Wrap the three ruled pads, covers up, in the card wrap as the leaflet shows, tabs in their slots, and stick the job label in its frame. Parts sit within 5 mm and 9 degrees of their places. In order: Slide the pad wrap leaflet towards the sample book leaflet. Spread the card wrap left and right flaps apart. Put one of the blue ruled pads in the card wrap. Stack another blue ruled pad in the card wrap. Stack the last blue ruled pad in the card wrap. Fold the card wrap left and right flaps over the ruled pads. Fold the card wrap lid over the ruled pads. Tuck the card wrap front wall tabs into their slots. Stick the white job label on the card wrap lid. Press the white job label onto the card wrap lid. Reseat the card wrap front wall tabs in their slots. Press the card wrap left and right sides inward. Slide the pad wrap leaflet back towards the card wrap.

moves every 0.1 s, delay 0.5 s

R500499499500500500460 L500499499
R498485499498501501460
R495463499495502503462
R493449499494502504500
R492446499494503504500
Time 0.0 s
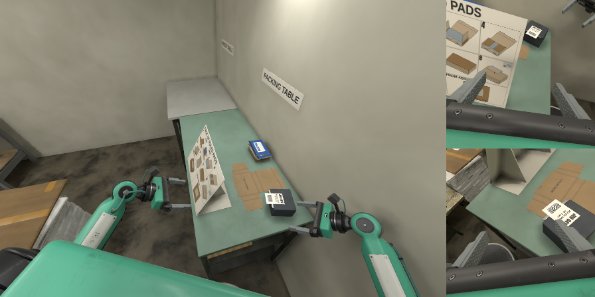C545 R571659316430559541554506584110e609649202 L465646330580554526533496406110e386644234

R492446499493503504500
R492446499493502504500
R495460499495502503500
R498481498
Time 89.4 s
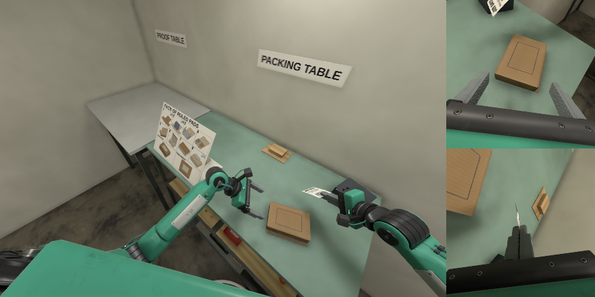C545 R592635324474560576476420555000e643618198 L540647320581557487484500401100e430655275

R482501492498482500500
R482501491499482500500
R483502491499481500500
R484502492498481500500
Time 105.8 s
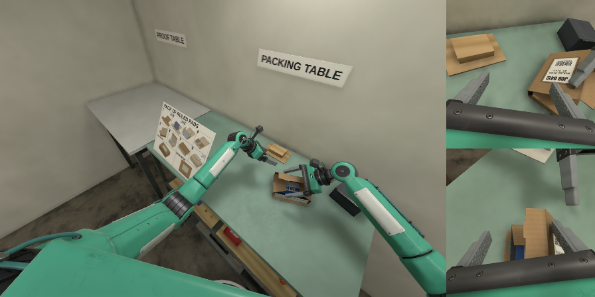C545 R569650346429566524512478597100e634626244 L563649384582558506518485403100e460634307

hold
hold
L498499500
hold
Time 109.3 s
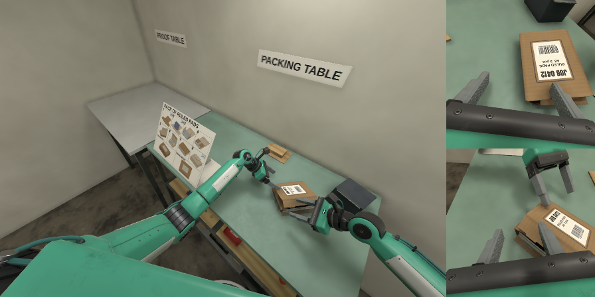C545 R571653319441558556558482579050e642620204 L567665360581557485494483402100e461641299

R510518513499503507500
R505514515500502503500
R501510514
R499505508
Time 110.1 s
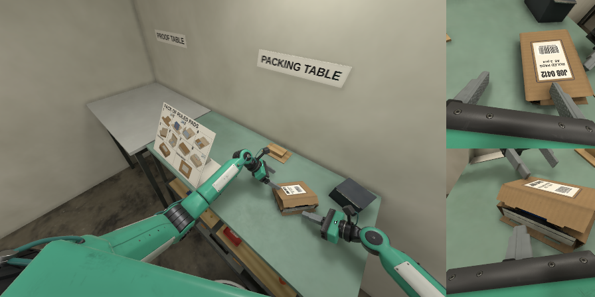C545 R584667321434545560568500574000e638624198 L567665360581557485494483402101e461641300

R498503503
R498508505
R498510504
R498509501 L499499499500499500500
R499505499499500500500 L497497495499496500500
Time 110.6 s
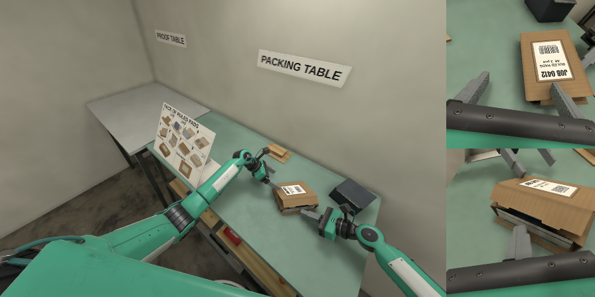C545 R584669323435546560568500573000e637626199 L567665360581557485494483402100e461641299

L496495492497492500500
L496495488496490501500
L497495485495490501500
L500496483495491500500
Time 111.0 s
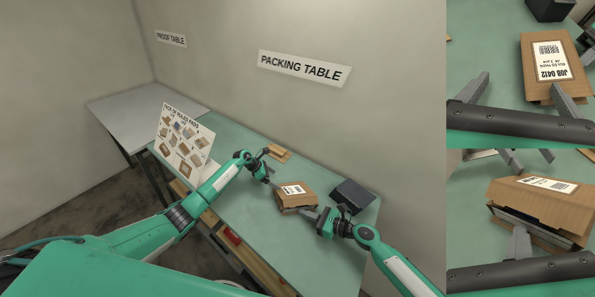C545 R584671324435546561568500573000e635628201 L567665360581557485494483402101e461641299

L501497483495492500500
L502498484494493500500e503509483
L501498486495494500500
L501499492497496500500
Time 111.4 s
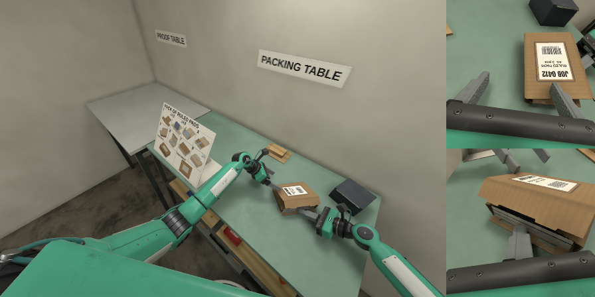C545 R584672325434545561568500573000e635629201 L566664358582557490502479402100e458645295

L500499497
hold
hold
L501500493498498500500
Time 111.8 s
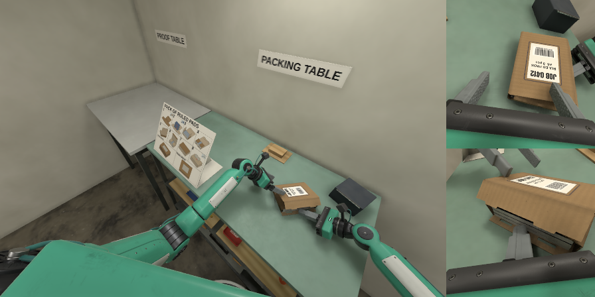C545 R584672325434545561568500573000e635629201 L567662351582557497517470406100e457649287

L504500487496495501500
R499505498 L505500486496495500500
L504498489497496500500
L502498491499497500500
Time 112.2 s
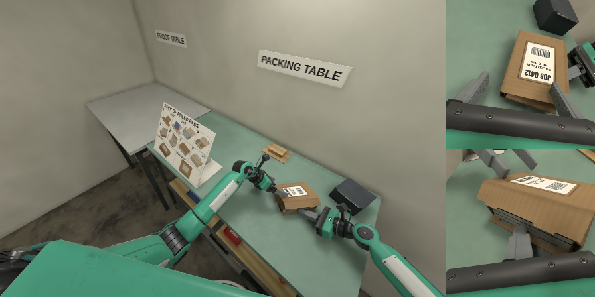C545 R584672325434545561568500573000e635629201 L567662349582557498520468407100e458650285

L502499493499497500500
hold
L501500497
L500500498
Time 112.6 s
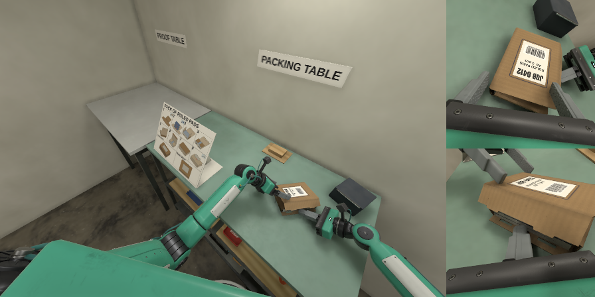C545 R584672325434545561568500573000e635629202 L569662345582557500525464410100e458652281

hold
hold
R499502497 L500501498501500500500
R500499495 L500503498503501500500
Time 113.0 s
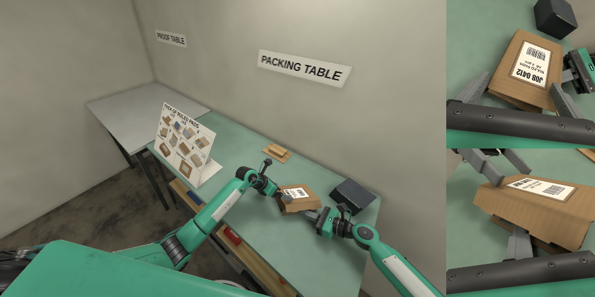C545 R584672325434545561568500573000e635629201 L570661342582557503529462412101e459653278

R502498487498498498500 L499504497505503500500
R504496480498495497500 L498504497506504500500
R499495479499490494500 L497502497506505500500
R493496482500486492500 L497502497506505500500
R488497486502485491500 L497502498506504500500
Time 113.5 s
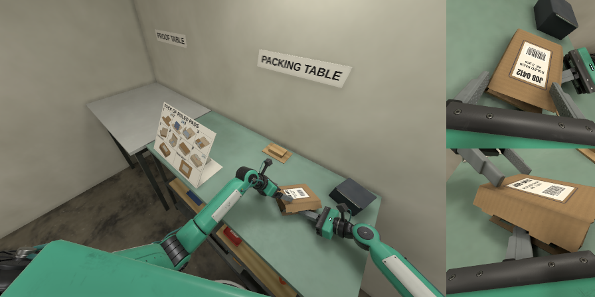C545 R584672325434545561568500573000e635628201 L570662342582557503529463412101e459653278

R486497490503485491500 L497502499505503500500
R484498493503484491500 L498501499504503500500
R482498495504484491500 L498500499503502500500
R482499498504484491500 L498500499502501500500
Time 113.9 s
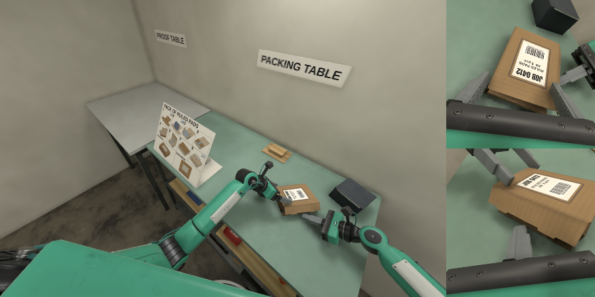C545 R585671318432550554562499579000e639623198 L569663341582557504525471407100e456653278

R482499500504484491500 L499500498501501500500
R482499501505484492500 L499500499501501500500
R483500502505485493500
R490500501503491495500 L499499499
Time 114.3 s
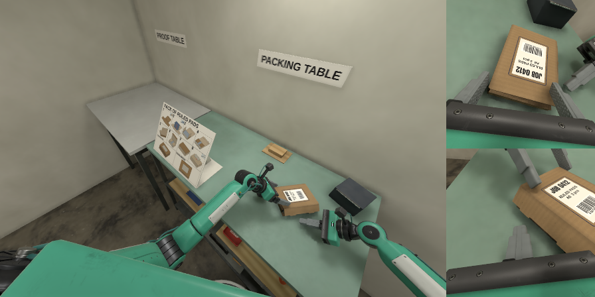C545 R579670313429557540541488590000e642621203 L569664340582557504520479404100e454653279

R496499500
hold
hold
hold
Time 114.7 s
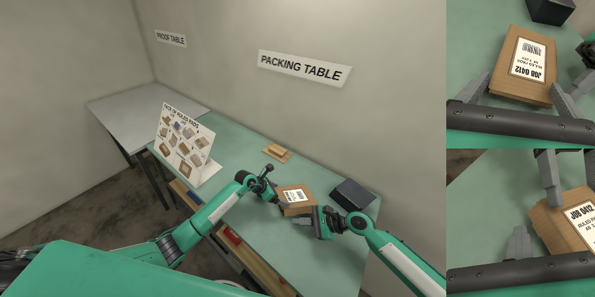C545 R572670313429565527516478596000e641623211 L568665340582557504518481404100e454653279

R497499505500499500500 L498499499501500500500
R495498509 Le502501497
R496498510 L499499498502501500500
R497499508 L499498498
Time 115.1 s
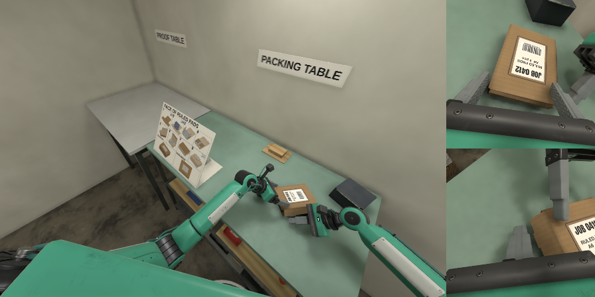C545 R570670314429567523507475596000e641624214 L568665340582557504518481404100e454653279

R497498507 L499498498502500500500
R497496507 L500499497
R498496507 L501500496501499500500
R498496507 L501500497501498500500
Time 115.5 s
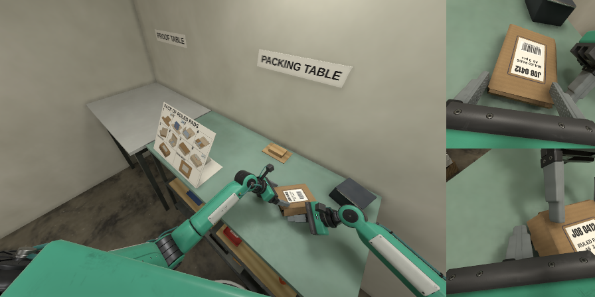C545 R569670316429567522507475597000e640625216 L568665340582557504518482403100e454654278

R498497504
hold
hold
R498499502 L499500498
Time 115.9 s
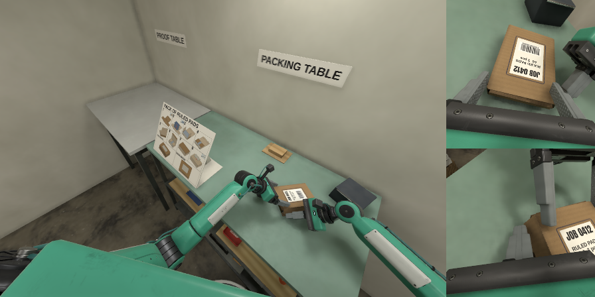C545 R568670319429567522506475597000e638626219 L568664340582557506518483403101e454654278

R498499504 L499501498501501501500
R498499504 L499501498502501501500
R499500504 L499502498502501500500
R499500503 L498503497503502500500
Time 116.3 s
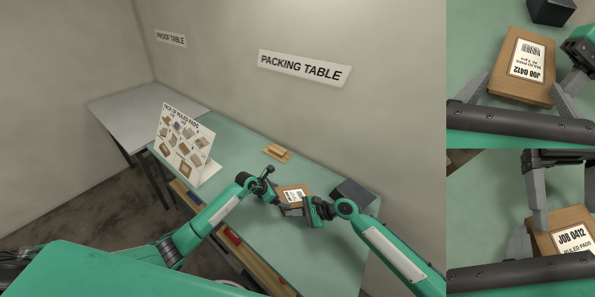C545 R568669321429567522506475597000e638627221 L569664339582557507520484403101e454654277

R499501503 L498503496504503501500
R499501503 L498504497504503501500
R499501503 L498504497503503501500
hold
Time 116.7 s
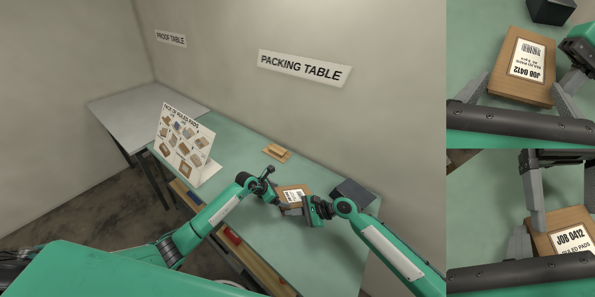C545 R567670322429567522506475597000e637627222 L569664339582557508519485403101e454654277

L499504497502501501500
hold
hold
R499499501 L499502498500500502500
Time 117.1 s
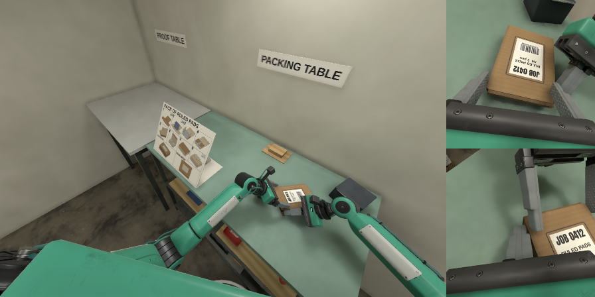C545 R567671322429567521506475597000e637628222 L568665339582557508517489402102e452654278

R500498499 L500501498499499502500
R500497498 L500500497
R500497497
R499498497 L499500497501501500500
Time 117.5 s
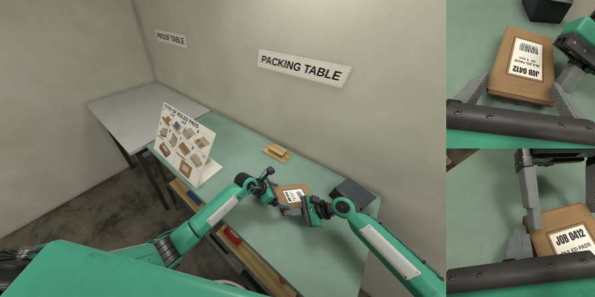C545 R568671323429567521506475597000e637628223 L568665340583556507515490402102e452654278

L499501498502501500500
R499499499 L498502498502502500500
R499500499 L498503498503502501500
R499501500 L498504498
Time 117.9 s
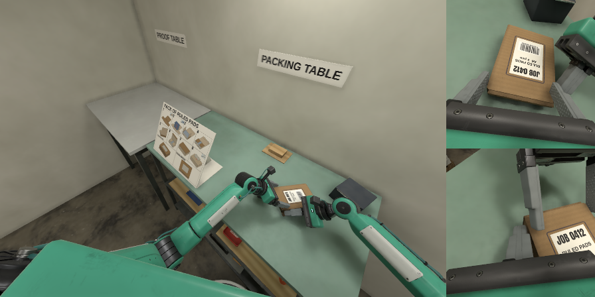C545 R568671322429567522506475597000e637628221 L568665339582557508517489402101e453654278

L498505498502501501500
hold
hold
R500499499 L499503499499499502500
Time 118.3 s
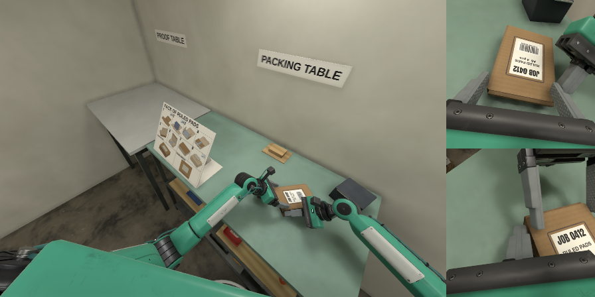C545 R568671321429567522507475597000e637628221 L568665339582556507515491402101e452654278

R500497498 L500501500498498501500
R499497497 L500500499498498501500
R499498497
L499500498501501500500
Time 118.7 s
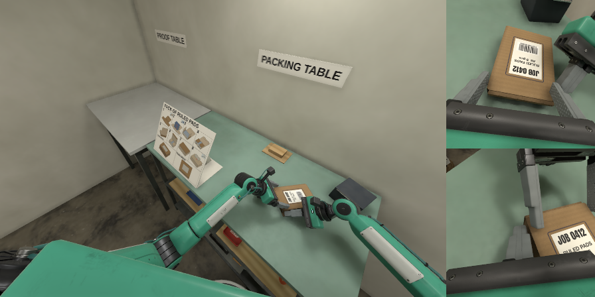C545 R568671321429567522507475597000e637628221 L568665339583556507514492401101e452654278

R498499499 L498501498502502500500
R498500500 L498502498502502501500
R498501500 L498503498503502501500
hold
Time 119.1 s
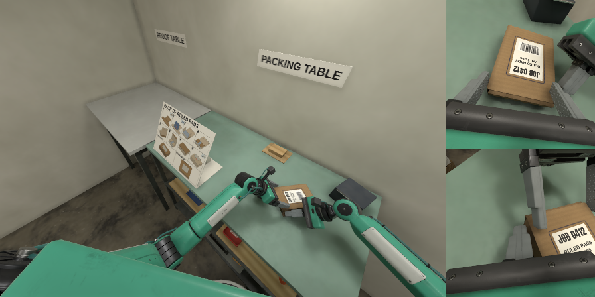C545 R568671320429567522507475597000e637627220 L568665339582557508517489402101e452654278

L499505498
R499501500
hold
hold
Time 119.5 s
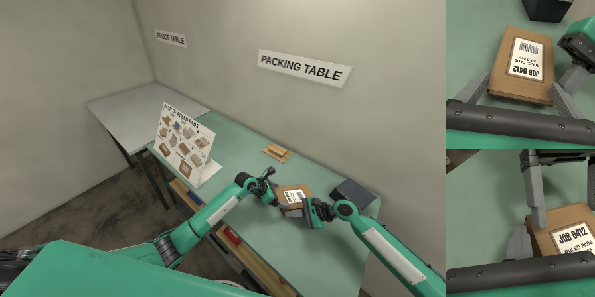C545 R568671320429567522507475597000e638627220 L568665339582557507515491402101e452654278

R499500501 L499504499
L499503499500499501500
R499500502
R499500502
R499500502
R499500503 L499504498501501501500
hold
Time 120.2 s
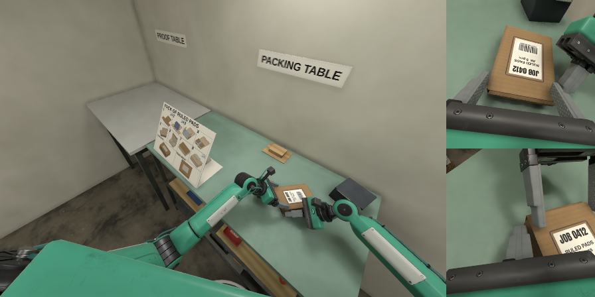C545 R568671321429567522506475597000e638627221 L569665339582556507514492401101e452654279

L499505498502501501500
R499501502
hold
hold
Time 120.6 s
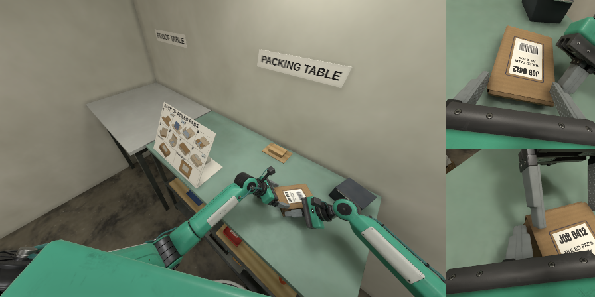C545 R568671321429567522506475597000e637628221 L568665339582556508515491402101e452654278

R499500502 L499504499501500502500
R498499502 L499503499500500502500
R499498503 L499502499
L499501498500500501500
hold
L499501498
L499502498
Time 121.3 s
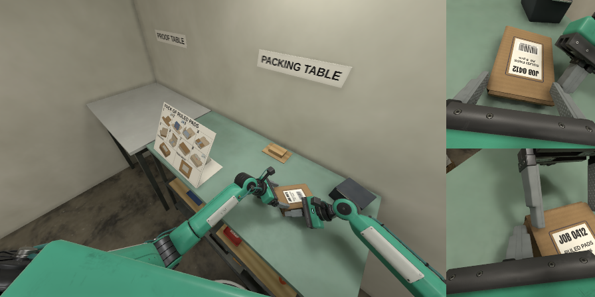C545 R568671321429567522506475597000e637628221 L569665339583556508515491401101e452654279

R499500501 L499503498501501500500
L498504498502501501500
R499500501 L498504498502501501500
hold
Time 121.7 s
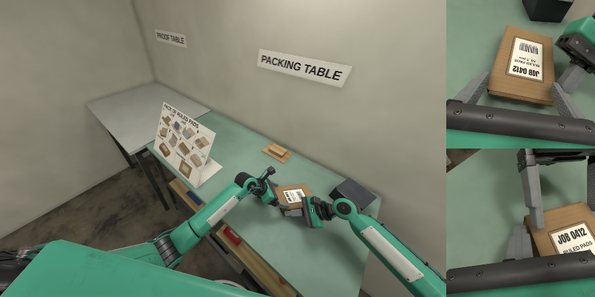C545 R568671321429567522506475597000e637628221 L568665339582557508515491402101e452654278

L499505498501501501500
hold
hold
R499500498
R499500495
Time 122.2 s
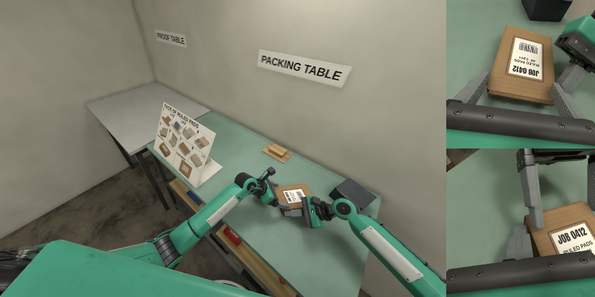C545 R568671322429567522506475597000e637628221 L568665339582556508514492401101e451654279

R500498490 L499504499500499501500
R502495486 L500504500498498501500
R508489483 L500503501496497501500e508500497
R516482483499500501500 L500501503495496501500
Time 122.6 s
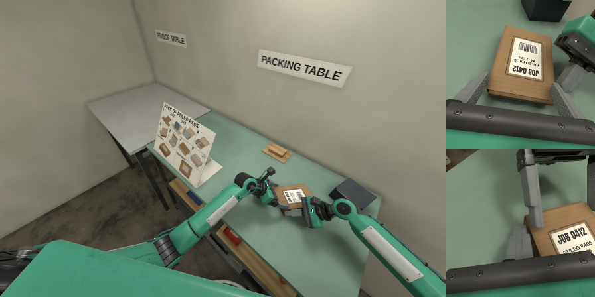C545 R568671322429567522506475597000e637628222 L568665339582556507514492401101e452654279

R528475488497503504500 L500497505495496500500
R536471496494507507500 L499492505497497500500
R541473507493510508500 L492483501503501500500
R543478516493511507500 L485476495508504501500
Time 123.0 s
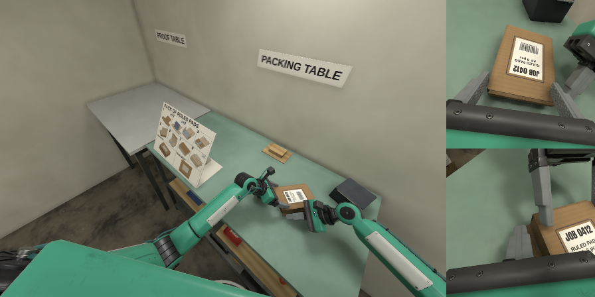C545 R569671318429567522507475597000e639626218 L569665339582556507515490402101e452654278

R543481520493512506500 L479474490509501501500
R543481520493512506500 L476474487508496501500
R543481520493512506500 L475475483506492501500e487509479
R541482518494511505500 L476478483505490501500e491509475
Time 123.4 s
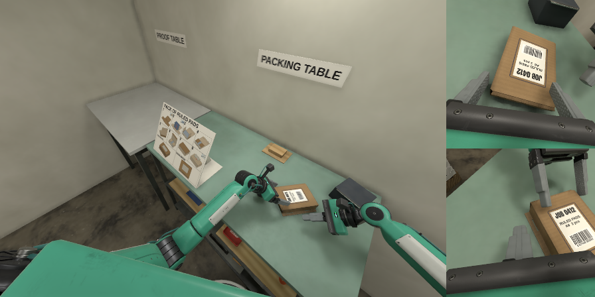C545 R582659314426563524515481597000e645617211 L568663341582557507520484403100e454654278

R525489511496507503500 L484487489503493501500
L494495496
hold
hold
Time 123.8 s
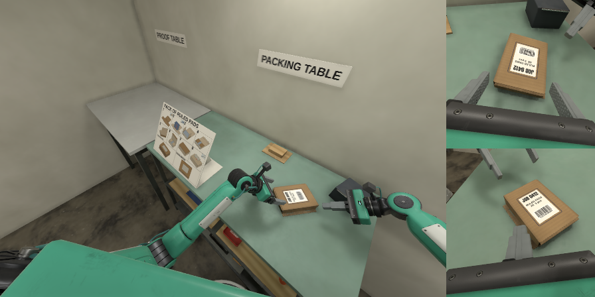C545 R602651322425559530534494594000e649612212 L559652337580557516522496403100e447655276

R499499499
hold
hold
L499500498
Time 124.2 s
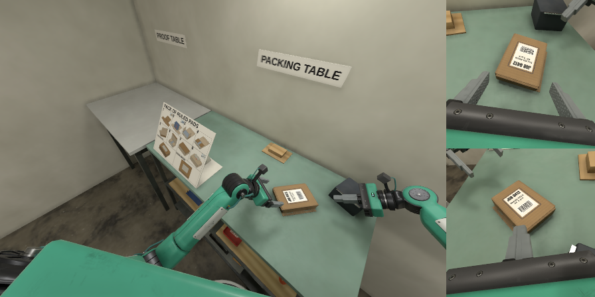C545 R611647327425557534542501591000e650610215 L554648333578557525530500405100e444657270

hold
L499499499
hold
hold
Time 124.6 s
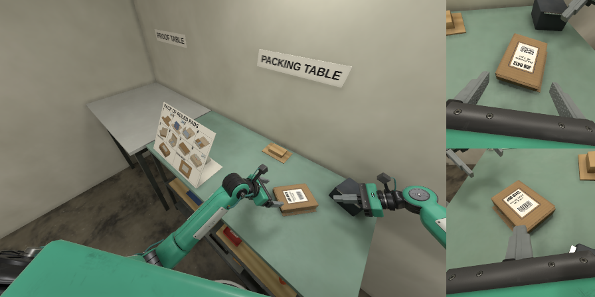C545 R611647327425558534542500591000e650610215 L554648333578557524530500405100e444657270

R497500498501507501500 L500504498500500500460
R496501496501515502500 L500508497500500500460
R496503495502518502500 L500510496500500500460
R497504496502519502500 L501511496500500500460
R498505498502519502500 L501513497500500499460
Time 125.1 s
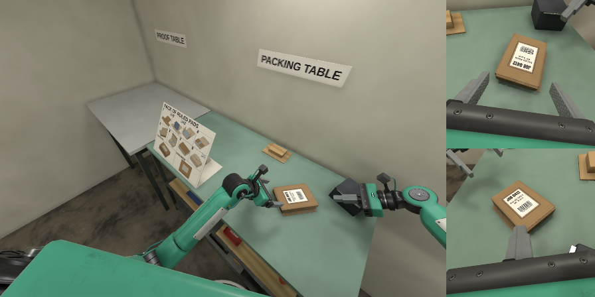C545 R611648327425558534542500591000e650610215 L554648333578557524530500405100e444657269

R498507499502519502500 L501514498500500499464
R498512501502519501500 L501515498
R499517503502519501500 L502516497
R499522507502519501500 L502517497
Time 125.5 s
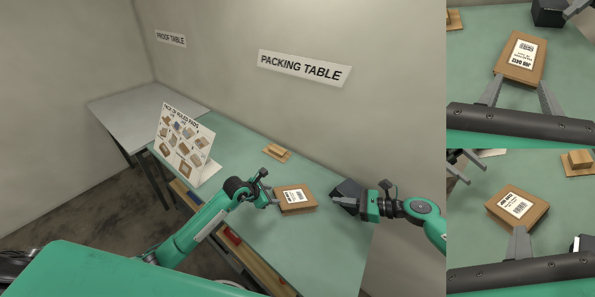C545 R610649326433555550560500580000e650608207 L555651332578557524530500405047e444658268

R498524510503517501500 L502516498
R498515507502511501500e497507505 L500510499
hold
hold
